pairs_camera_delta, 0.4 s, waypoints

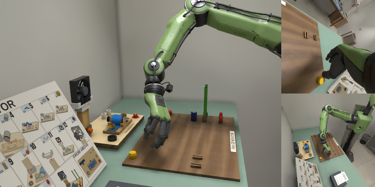R 32 141 804, -37 92 13, 43 30 -85, 42, tips 15 18 125, 24 76 126, 6 75 126, -10 40 66. Base. Camera 428, -3 -96 -27

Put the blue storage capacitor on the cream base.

position x=+100 y=-6 z=-2 rotation rx=+4.1 ry=+5.2 rz=-27.2 grip=-1 thumb thumb_x=+0 thumb_y=-1 thumb_z=+0 ring ring_x=+0 ring_y=+0 ring_z=+0 | base forward=+0 left=+0 turn_left=+0.0
